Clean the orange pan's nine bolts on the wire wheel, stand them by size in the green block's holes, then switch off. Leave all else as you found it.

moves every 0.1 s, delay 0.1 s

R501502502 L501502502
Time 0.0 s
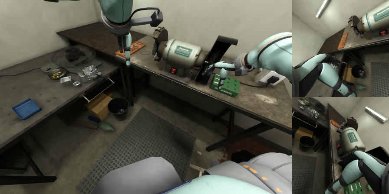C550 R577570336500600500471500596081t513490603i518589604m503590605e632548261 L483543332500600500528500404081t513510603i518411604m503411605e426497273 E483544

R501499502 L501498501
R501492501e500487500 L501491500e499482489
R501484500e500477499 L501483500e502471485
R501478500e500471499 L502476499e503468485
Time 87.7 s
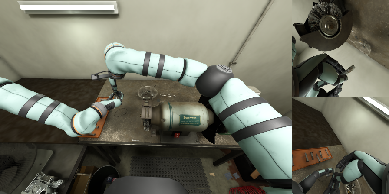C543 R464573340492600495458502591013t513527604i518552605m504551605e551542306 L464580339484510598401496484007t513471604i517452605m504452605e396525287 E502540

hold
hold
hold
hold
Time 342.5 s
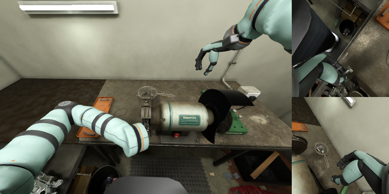C543 R556544334501600500473500596028t513519605i518559605m503559606e619536276 L495610305514548587507412547005t512470604i518453605m504451604e427577305 E502540

hold
hold
hold
hold
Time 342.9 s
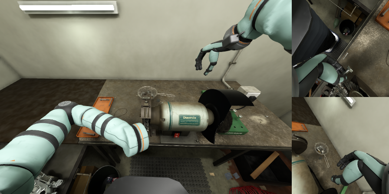C543 R556544334501600500473500596028t513519605i518559605m503559606e619536276 L495610305514548587507412547005t512470604i518453605m504451604e427577305 E502540

hold
hold
hold
Lt504488495
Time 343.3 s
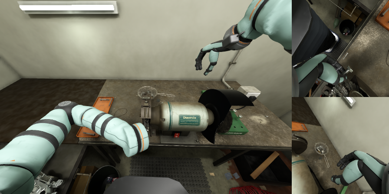C543 R556544334501600500473500596028t513519605i518559605m503559606e619536276 L495610305514548587507412547005t512470604i518453605m504451604e427577305 E502540

hold
hold
hold
hold
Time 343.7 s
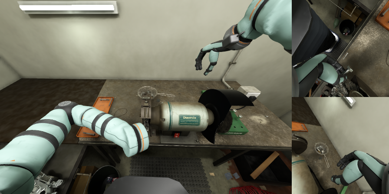C543 R556544334501600500473500596028t513519605i518559605m503559606e619536276 L495610305514548587507412547005t513470604i518453605m504451604e427577305 E502540

hold
hold
hold
hold
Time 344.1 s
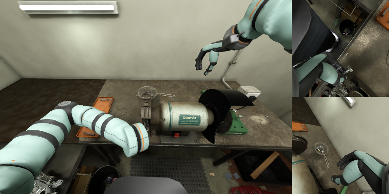C543 R556544334501600500473500596028t513519605i518559605m503559606e619536276 L495610305514548587507412547005t513470604i518453605m504451604e427577305 E502540

hold
hold
hold
hold
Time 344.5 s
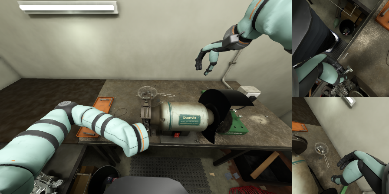C543 R556544334501600500473500596028t513519605i518559605m503559606e619536276 L495610305514548587507412547005t513470604i518453605m504451604e427577305 E502540

hold
hold
hold
hold
